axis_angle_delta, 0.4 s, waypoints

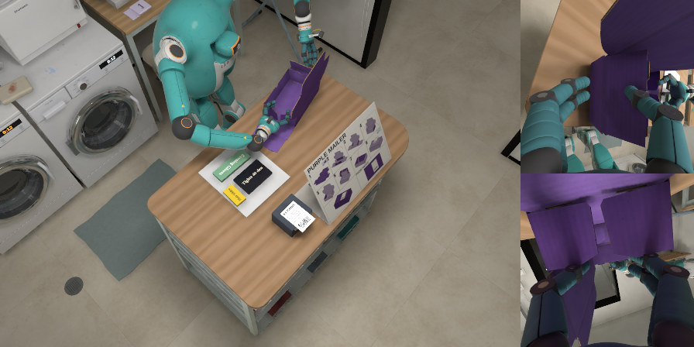R 468 -118 964, 1 99 -17, -99 4 14, 55, tips 0 -34 145, 12 39 146, -12 39 147. L 482 146 1004, 44 -52 -73, -5 -83 56, 50, tips 0 34 146, 12 -32 146, -12 -34 146. Base. Camera 1010 -1207 2575, -26 41 -87, 88 47 -4

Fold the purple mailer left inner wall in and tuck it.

right position: 0.3 -0.1 -0.8; rotation: -0.84 -0.55 -0.04 0.5; gripper: 6.3; thumb: 0.0 -0.6 0.0; index: 0.0 0.1 0.0; middle: 0.0 0.0 0.0
left position: 0.2 -2.5 -0.6; rotation: 0.81 -0.38 0.44 5.3; gripper: 5.0; thumb: 0.0 0.0 0.0; index: 0.0 0.0 0.0; middle: 0.0 0.0 0.0
base: 0.0 0.0 0.0
